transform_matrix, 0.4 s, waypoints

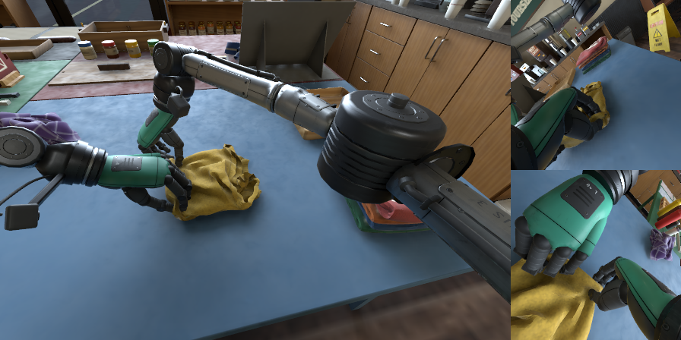R 580 129 32, 5 -23 -97, -19 95 -23, 5, tips 16 40 122, 21 60 125, 4 60 125, -12 55 122, -28 57 109. L 461 110 32, 3 -27 -96, -19 95 -27, 4, tips 16 -40 122, 22 -59 125, 4 -59 125, -13 -55 122, -28 -57 109. Base. Head -6 30. Camera 206 -9 378, 70 -9 -71, -10 -99 3
right matrix: -0.981 -0.188 0.048 0.580 -0.194 0.954 -0.227 0.129 -0.003 -0.232 -0.973 0.032; gripper: 0.005; thumb: 0.016 0.040 0.122; index: 0.021 0.060 0.125; middle: 0.004 0.060 0.125; ring: -0.012 0.055 0.122; little: -0.028 0.057 0.109
left matrix: -0.981 -0.189 0.034 0.461 -0.191 0.945 -0.265 0.110 0.018 -0.267 -0.964 0.032; gripper: 0.004; thumb: 0.016 -0.040 0.122; index: 0.022 -0.059 0.125; middle: 0.004 -0.059 0.125; ring: -0.013 -0.055 0.122; little: -0.028 -0.057 0.109
base: 0.000 0.000 0.000
head: -0.105 0.521

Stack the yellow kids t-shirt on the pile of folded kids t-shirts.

right matrix: -0.981 -0.192 0.027 0.585 -0.194 0.971 -0.142 0.109 0.001 -0.145 -0.989 0.073; gripper: 0.000; thumb: 0.018 0.053 0.117; index: 0.021 0.050 0.122; middle: 0.004 0.056 0.123
left matrix: -0.981 -0.192 0.016 0.464 -0.193 0.969 -0.154 0.090 0.014 -0.154 -0.988 0.070; gripper: 0.000; thumb: 0.017 -0.053 0.117; index: 0.021 -0.049 0.121; middle: 0.005 -0.055 0.123; ring: -0.013 -0.054 0.121; little: -0.028 -0.056 0.109
